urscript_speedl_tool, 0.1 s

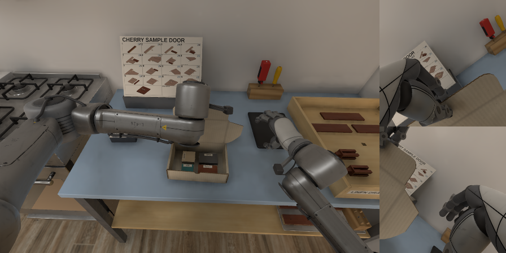R 261 474 447, -12 79 60, -15 -62 77, 73, tips 11 6 134, 25 95 135, 7 96 135, -11 97 131. L 38 404 494, 3 95 31, -8 31 -95, 0, tips 17 -43 135, 25 -58 136, 6 -59 135, -11 -59 132. Base. Camera 670, 0 70 71, 100 0 0

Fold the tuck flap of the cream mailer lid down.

speedl(in_tool([0.000, 0.000, 0.000, 0.00, 0.00, 0.00]), a=5) # right
rq_move(75) # right
set_thumb([0.000, 0.000, 0.000]) # right
set_index([0.000, 0.000, 0.000]) # right
set_middle([0.000, 0.000, 0.000]) # right
set_ring([0.000, 0.000, 0.000]) # right
speedl(in_tool([-0.001, 0.045, -0.009, 0.44, 0.00, 0.01]), a=5) # left
rq_move(255) # left
set_thumb([0.003, -0.019, -0.017]) # left
set_index([-0.009, 0.027, -0.014]) # left
set_middle([0.000, 0.015, -0.005]) # left
set_ring([0.000, 0.023, -0.012]) # left
set_base([0.000, 0.000, 0.00])
